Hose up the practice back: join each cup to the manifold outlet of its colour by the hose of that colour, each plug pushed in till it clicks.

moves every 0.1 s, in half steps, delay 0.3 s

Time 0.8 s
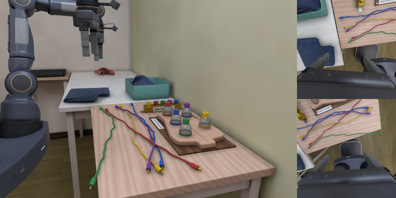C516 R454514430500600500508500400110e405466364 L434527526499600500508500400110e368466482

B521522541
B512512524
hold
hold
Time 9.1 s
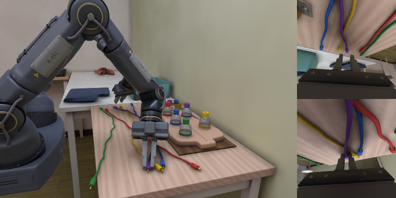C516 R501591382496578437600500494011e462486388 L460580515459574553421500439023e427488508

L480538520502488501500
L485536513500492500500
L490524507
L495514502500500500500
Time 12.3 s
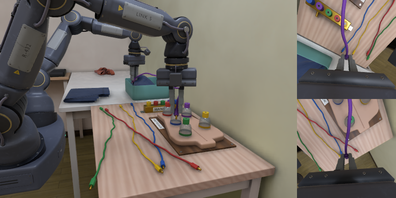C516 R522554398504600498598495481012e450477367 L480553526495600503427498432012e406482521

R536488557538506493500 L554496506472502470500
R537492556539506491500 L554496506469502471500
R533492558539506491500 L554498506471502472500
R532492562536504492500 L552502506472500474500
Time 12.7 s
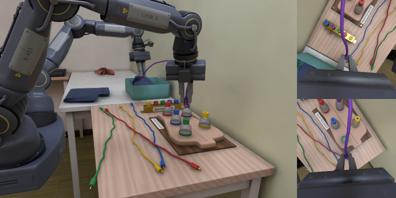C516 R532548410511595528597496475012e453479365 L494548528517596480426499433012e407486526

R527496569531504494500 L551506498477500477500
R519500581524504495500 L549512493482500481500
R513504595517504497500 L548518486486500487500
R506504605512502497500 L547524483491500491500
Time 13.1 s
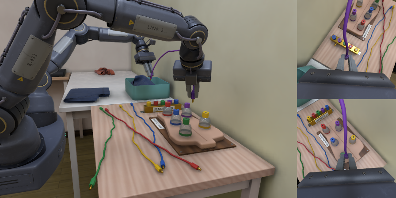C516 R539547422518584551596498471012e457483363 L505548529534585460425499434012e409494533

R502508608508500497500 L545528478494500493500
R501510607508500497500 L544530476494500493500
R500514605507502499500 L542530475494500493500
R499522596507502499500 L538538473495500496500
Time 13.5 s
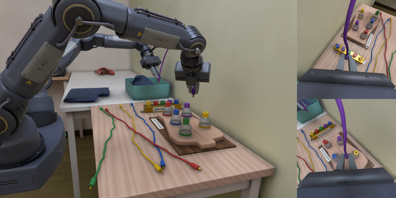C516 R543547441521576561595499468012e463487368 L515552527542577451425499434012e415502536

R499532582508502497500 L533544469495500496500
R498540558 L525546469495500496500
R498538539505500498500 L516540474
R500528520 L507528484499500497500
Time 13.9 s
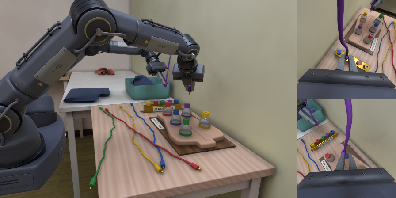C516 R544551463522573565595500467012e468491380 L524559523545573448425500434012e421509535

R499518506 L502518490
L500508496
hold
hold
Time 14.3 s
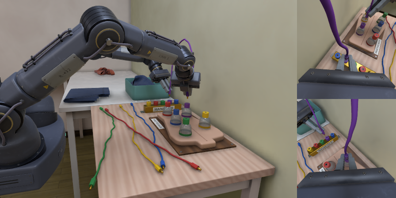C516 R544558472523570567594500467012e471496384 L528568518546571447424500435012e425513535

hold
hold
hold
hold
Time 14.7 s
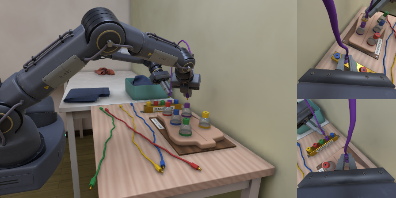C516 R544559472524570567594500467012e472497385 L529569517546571446424500434012e425514536

hold
hold
R498504499 L498502499
R498508499 L498508499
R498516499 L500514500
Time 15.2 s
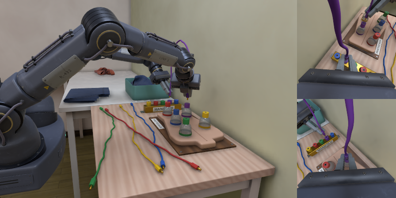C516 R544559472523570567594500467012e472497385 L529569517546571447424500434012e425514536

R498518499 L500516500
R498520499 L500518500
R498516499 L498518499
R498518499 L496520498502500501500
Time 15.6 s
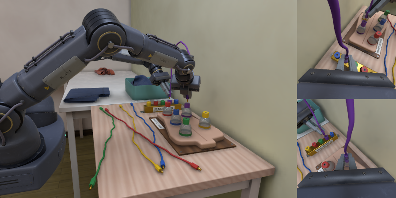C516 R544562472523570567594500467012e472497385 L529571518546571446424500435012e425515536

R498526499497500501500 L496524498
R498536499495500502500 L498532499503502503500
R498538499494500504500 L498536499504502506500
R498542499 L498540499
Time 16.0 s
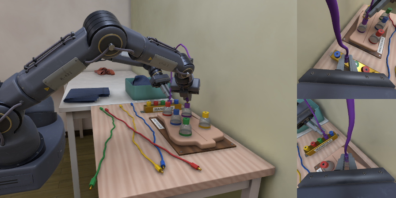C516 R544564472524570568594499467012e473498384 L529574518547570447425501434012e425516536

R498546499 L498544499506500507500
R498546499 L498544499
R498544499 L498540499
R498524499496498505500 L498526499501500507500
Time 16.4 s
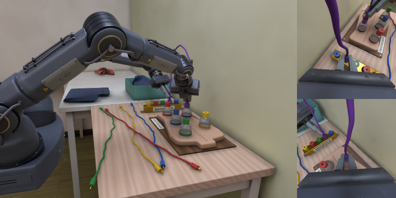C516 R544565472525569568594499466012e474499385 L529575518547570447424501435012e426518536

R498508499497498503500 L498510499498500504500
R498502499 L498502499
R498496499497500501500 L498498499
L498496499
